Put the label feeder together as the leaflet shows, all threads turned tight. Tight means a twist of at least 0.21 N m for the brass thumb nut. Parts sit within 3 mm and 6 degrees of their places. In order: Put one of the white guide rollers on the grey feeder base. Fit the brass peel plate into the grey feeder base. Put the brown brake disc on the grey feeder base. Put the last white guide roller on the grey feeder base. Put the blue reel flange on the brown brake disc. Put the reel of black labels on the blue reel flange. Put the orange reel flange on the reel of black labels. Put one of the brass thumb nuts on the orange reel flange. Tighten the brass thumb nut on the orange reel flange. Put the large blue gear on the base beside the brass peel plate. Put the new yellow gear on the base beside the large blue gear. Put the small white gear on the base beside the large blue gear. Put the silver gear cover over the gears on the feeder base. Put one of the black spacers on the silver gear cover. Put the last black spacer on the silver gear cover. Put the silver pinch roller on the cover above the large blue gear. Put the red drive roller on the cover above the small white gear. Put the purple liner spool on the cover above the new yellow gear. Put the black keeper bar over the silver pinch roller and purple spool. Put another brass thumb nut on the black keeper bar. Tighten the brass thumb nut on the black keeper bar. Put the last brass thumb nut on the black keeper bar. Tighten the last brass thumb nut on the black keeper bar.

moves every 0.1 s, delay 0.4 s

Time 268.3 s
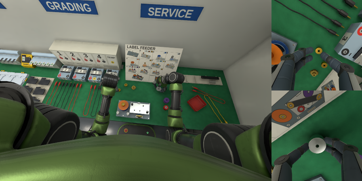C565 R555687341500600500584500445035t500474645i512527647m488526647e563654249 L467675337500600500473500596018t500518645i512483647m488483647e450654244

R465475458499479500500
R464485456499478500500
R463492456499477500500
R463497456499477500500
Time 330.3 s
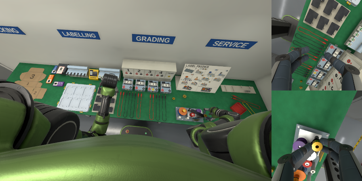C565 R665730291499600498508498400018t500481644i512516646m488517645e586651248 L466675337500600500473500596038t500528645i512473647m488473647e449654243

R499498500502541498500
R499497500502523498500
hold
hold
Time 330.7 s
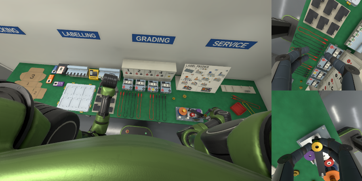C565 R666730291498600499434498425018t500481644i512515645m488517645e576653246 L466675337500600500473500596038t500528645i512473647m488473647e449654244

hold
R499498501500497499500t500514495i500491497m500489496
R499498501500492499500t500506498i500496499m500495499
R499497500500477500500t500499500i500501500m500501500
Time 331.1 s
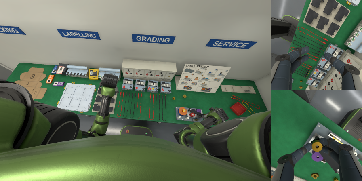C565 R666730291499600500416499447018t500481644i512515645m488517645e575653246 L466675337500600500473500596038t500528645i512473647m488473647e449654244

R499496500501463500500t500498500i500501500m500502500
R499495500501450500500t500497500i500503500m500503500
R499496500501441500500m500503500
R499497500501434500500
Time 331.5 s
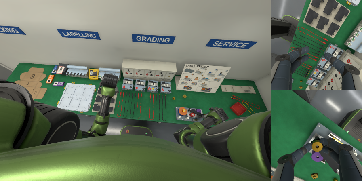C565 R666730291500600499419499442019t500481644i512516646m488517646e575653247 L466675337500600500473500596038t500528645i512473647m488473647e449654244

R499498500502431500500i500502500
R500498500502430500500t500501500
R500498500501429500500
R500498499500429500500i500502500m500501500
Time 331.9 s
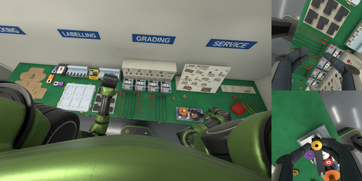C565 R665729291499600498466498406025t500477644i512519646m488520646e582652247 L466675337500600500473500596038t500528645i512473647m488473647e449654244

R499498499500429501500t500499500i500502500
R498498499500430501500t500498501i500503501m500502501
R498498499500430501500
R498498498499430501500t500498501
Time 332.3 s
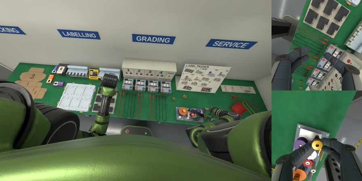C565 R665729292501600500548499412026t500478644i512520646m488521646e596647252 L466675337500600500473500596038t500528645i512473647m488473647e449654244

R499498498499430500500i500501500m500501500
R499498498499430500500m500501500
R499499499500430500500
R499499499500430501500
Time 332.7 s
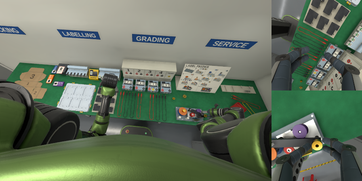C565 R665729291501600501598499478030t500476645i512523647m488523647e608640259 L466675337500600500473500596038t500528645i512473647m488473647e449654244

R499499499499429500500
R499499499499429500500
R499499499499429499500
R499498499499430500500
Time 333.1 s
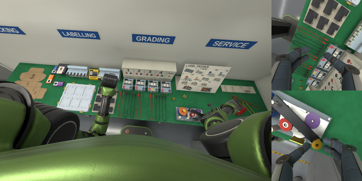C565 R665729291500600501574499567031t500475645i512524647m488524647e608638265 L466675337500600500473500596038t500528645i512473647m488473647e449654243

R499498499499430500500
R499499499500430500500
R499499499500430499500
R499499499500430499500
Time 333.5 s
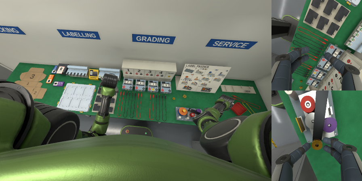C565 R666729291500600501498499600031t500475645i512524647m488524647e597644263 L466675337500600500473500596038t500528645i512473647m488473647e449654243

R499499499500430499500
R499500499501432499500
R500501499501437499500
R500502500501442499500
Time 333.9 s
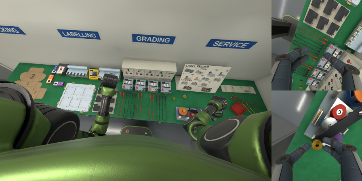C565 R666729291499600500431499572031t500475645i512524647m488524647e584651255 L466675337500600500473500596038t500528645i512473647m488473647e449654244

R501501500501458499500
R501500499501477499500
hold
hold
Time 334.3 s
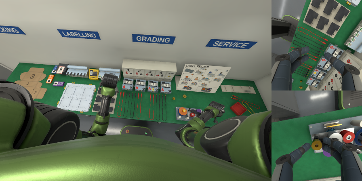C565 R666730292499600499400499492031t500475645i512524647m488524647e576653248 L466675337500600500473500596038t500528645i512473647m488473647e450654244

hold
R499499499500503500500t500501500i500498500m500498500
R498499499500508500500t500505500i500495500m500495500
R498499499500523500500i500495500
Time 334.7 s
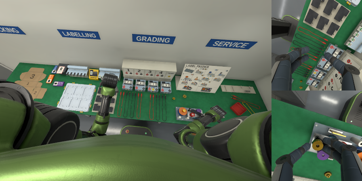C565 R666730291500600500404500472031t500475645i512524647m488524647e575653247 L466675337500600500473500596038t500528645i512473647m488473647e449654244

R498499498500538500500t500505500i500495500m500495500
R499499498500552500500t500501500i500499500m500499500
R500499498500561500500t500507497i500495498m500496498
R500499499500567500500t500512495i500492497m500492497
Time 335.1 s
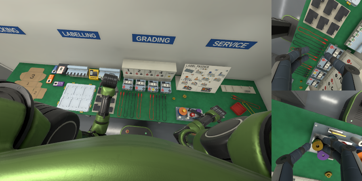C565 R666730291500600500402500482025t500479645i512520647m488520647e575653248 L466675337500600500473500596038t500528645i512473647m488473647e449654244

R500498499500570499500t500513495i500491497m500491497
R499498499499570499500t500514495i500491497m500489496
R499498499499570500500t500514495i500490497m500488496
R499498500499570500500t500515494i500489496m500487495
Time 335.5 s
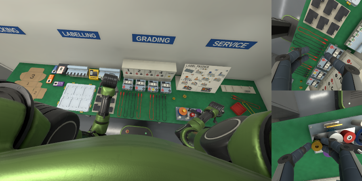C565 R666730291499600501412499548020t500481645i512517646m488518646e581652253 L466675337500600500473500596038t500528645i512473647m488473647e449654244

R499498500500571500500t500514495
R499498499500571500500m500487496
R500498499500571501500
R500498499501571501500
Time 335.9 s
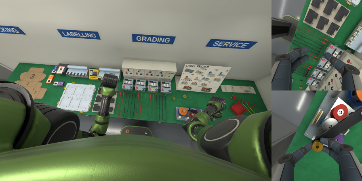C565 R665730291500600500467500595018t500482644i512516646m488518646e593646262 L466675337500600500473500596038t500528645i512473647m488473647e449654244

R499498499501571501500
R499498499501571500500t500513495i500490496m500488496
R499498499501571501500
R499498499501571501500
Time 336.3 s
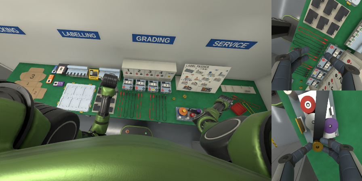C565 R665730291501600500550500587018t500482644i512516646m488518646e606639266 L466675337500600500473500596038t500528645i512473647m488473647e449654243

R499498499501571500500t500512496i500490497m500489496
R499498499501571500500
R499498499502572500500
R499498499502572500500
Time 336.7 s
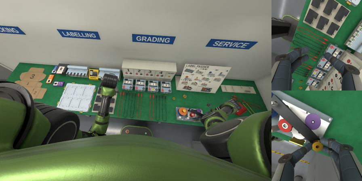C565 R665730291501600499598499520018t500482644i512517646m488518646e610638261 L466675336500600500473500596038t500528645i512473647m488473647e449654243

R499498499502572499500t500512496m500490497
R499499498501571499500t500511496i500491497
R499499499501571499500m500491497
R499499499501572499500i500492497
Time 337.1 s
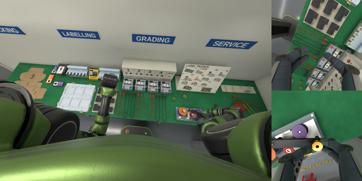C565 R665730291500600499573499432018t500481645i512516646m488517646e601645253 L466675336500600500473500596038t500528645i512473647m488473647e449654243

R499498499502572498500i500493497m500492497
R499498499502569498500t500511496
R499498499501563498500
R499498499501556498500t500512496
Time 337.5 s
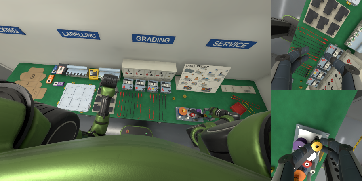C565 R665730291499600498497498400018t500481645i512516646m488517646e586651248 L466675337500600500473500596038t500528645i512473647m488473647e449654243

R499498500501541498500
R499498500501523498500
R499498500501509498500
hold
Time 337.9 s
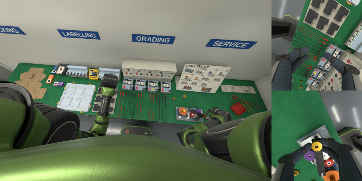C565 R666730291498600499434498425018t500480645i512515645m488516646e577653246 L466675337500600500473500596038t500528645i512473647m488473647e449654244

hold
R499498500500497499500t500511496
R499498500500492499500t500505498i500497499m500497499
R499497500500477500500t500499500i500501500m500501500
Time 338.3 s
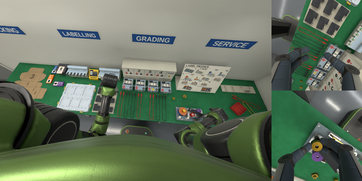C565 R666730291500600500415499447018t500481645i512516646m488517646e575653246 L466675337500600500473500596038t500528645i512473647m488473647e449654244

R498496500501463500500t500498500i500502500m500502500
R498496500501450500500t500497500i500503500m500503500
R499496500501441500500t500497500i500503500m500504500
R500497500501434500500
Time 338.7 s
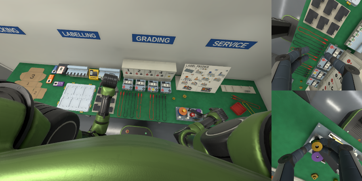C565 R666730291500600499418499442019t500480645i512516646m488517646e575653246 L466675337500600500473500596038t500528645i512473647m488473647e449654244

R500498500501430500500i500503500m500503500
R500498500501429500500i500503500m500502500
R500498500501429500500i500503500m500502500
R499498499501430501500
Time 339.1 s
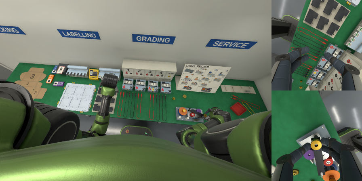C565 R665730291499600499466498406026t500476645i512519646m488520646e582652247 L466675337500600500473500596038t500528645i512473647m488473647e450654244

R499498498500430501500
R498498498500430501500i500501501m500501501
R499498499500430501500
R499499499500430501500t500499500
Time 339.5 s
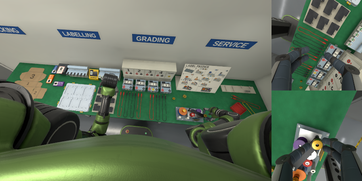C565 R665730292501600499548499412030t500475645i512522646m488523646e596647252 L466675337500600500473500596038t500528645i512473647m488473647e449654244

R499498499499430500500
R499498498499429500500
R499498499499429500500
R498499499499430500500
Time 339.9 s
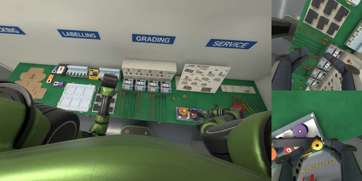C565 R665729291501600501598500478031t500475645i512524647m488524647e608640259 L466675337500600500473500596038t500528645i512473647m488473647e449654244

R499499499500430500500
R499499498499430500500
R500498499499429500500
R499499499499430500500
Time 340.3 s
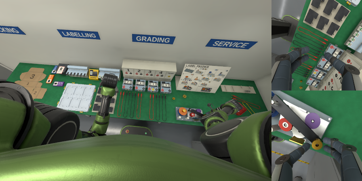C565 R665729291500600500581499559032t500475645i512524647m488524647e608638265 L466675337500600500473500596038t500528645i512473647m488473647e449654243

R499499499500430500500
R499499499500430499500
R499499499500430499500
R499499499500429499500
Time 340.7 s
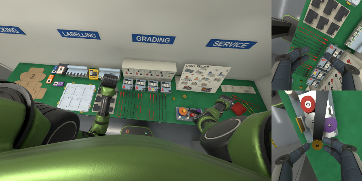C565 R666729291500600501498499600032t500474645i512524647m488524647e597644263 L466675337500600500473500596038t500528645i512473647m488473647e449654243

R499499499500429499500
R499499499500432499500
R500500500501437499500
R500502500501443499500
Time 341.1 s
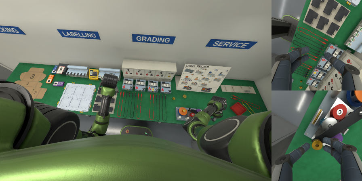C565 R666729291499600500424499565032t500474645i512524647m488524647e584651255 L466675337500600500473500596038t500528645i512473647m488473647e449654244

R501502499501458499500
R501500499501477499500
hold
hold
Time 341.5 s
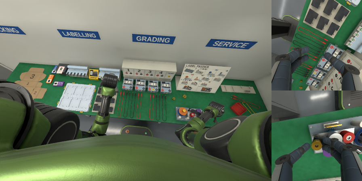C565 R666730291499600499400499500032t500474645i512524647m488524647e576653248 L466675337500600500473500596038t500528645i512473647m488473647e450654244

hold
R499499498500503500500t500501500i500498500m500498500
R499499498500508500500t500504500i500494500m500494500
R499499498500523500500
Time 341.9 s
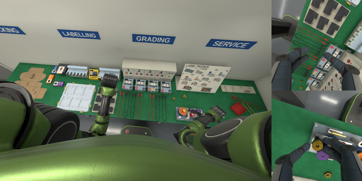C565 R666730292500600500404500472032t500474645i512524647m488524647e575653247 L466675337500600500473500596038t500528645i512473647m488473647e449654244

R499500499500538500500t500504501i500494500m500494500
R499500499500552500500t500504501i500497500
R500499499500561500500t500502499i500498499m500497499
R500498499500567499500t500508496i500494497m500493497
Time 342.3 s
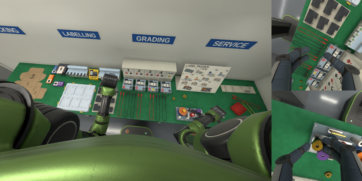C565 R666730291499600500402499482026t500477645i512520647m488520647e575653248 L466675337500600500473500596038t500528645i512473647m488473647e449654244

R500498499499570499500t500513495i500491497m500489496
R500498499499570499500t500510496i500492497m500490496
R500498499499571500500t500511496i500492497m500489496
R499498499500571500500
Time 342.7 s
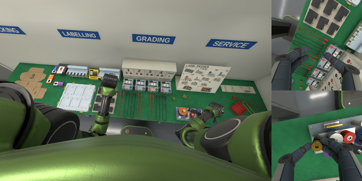C565 R666730291499600501408499538021t500479646i512517646m488518647e581652253 L466675337500600500473500596038t500528645i512473647m488473647e449654244

R499498499500571500500
R499498498500570501500
R499498498500570501500
R499498498500571501500
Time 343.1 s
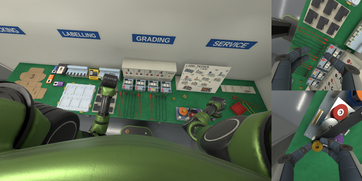C565 R665731291500600500468500595018t500481644i512516646m488517646e594646262 L466675337500600500473500596038t500528645i512473647m488473647e449654243

R499498498500571501500
R499498498501571501500
R499498498501571501500i500490497m500488496
R499498498501571500500
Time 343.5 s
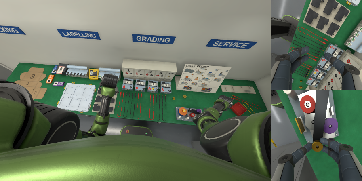C565 R665731291501600500558500581018t500481644i512516646m488517646e606639265 L466675336500600500473500596038t500528645i512473647m488473647e449654243

R499498499501572500500
R498498499501572500500
R498498499502572500500
R498498498502571500500
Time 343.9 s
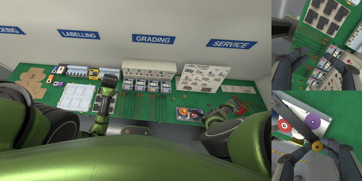C565 R665731291501600499598500521018t500481644i512516646m488517646e610638261 L466675336500600500473500596038t500528645i512473647m488473647e449654243

R498498498502571500500
R498498499502572499500i500492497m500490496
R498498499501572499500
R498498499501572499500
